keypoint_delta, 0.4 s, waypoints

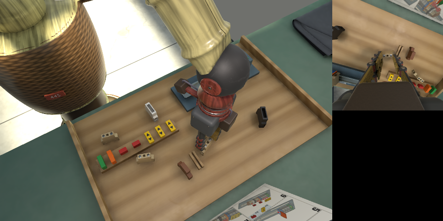R 74 572 241, 0 100 0, -62 0 -79, 33. Camera 644, -4 87 50, 100 5 0

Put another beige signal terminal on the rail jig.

R510440551486500495514500501
